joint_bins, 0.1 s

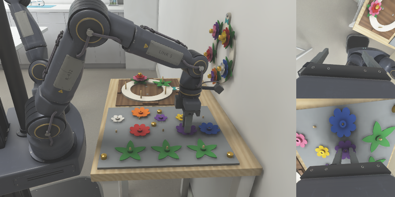R joints -1 26 -11 87 -17 66 15, 491 -319 26, 0 0 -100, -31 -95 0, 23. L joints -17 -11 -2 91 -20 104 10, 299 278 252, 0 0 -100, 0 -100 0, 110. Torso joints 401. Base. Camera 127 -875 473, 33 82 -47, 93 -37 1

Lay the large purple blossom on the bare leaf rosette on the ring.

128 128 128 128 128 128 128 53 128 128 128 128 128 128 128 255 128 128 128 128
